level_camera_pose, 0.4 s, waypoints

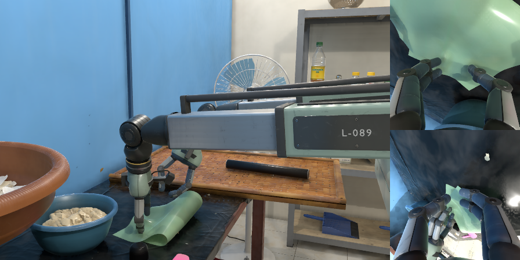R -77 361 1011, -49 82 -29, 87 50 -4, 15, tips 0 -17 145, 12 16 146, -12 16 146. L -134 390 875, -2 97 24, 6 24 -97, 49, tips 0 33 145, 12 -34 147, -12 -33 147. Camera 415, 0 18 98, 100 0 0
R481590503451582471587550496015t500500500i500500500m500500500 L467598469498597524506524403049t500500500i500500500m500500500

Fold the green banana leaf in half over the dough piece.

R481590503451582471587550496016 L464598469492598519536520409061t500510501i500496500m500496500
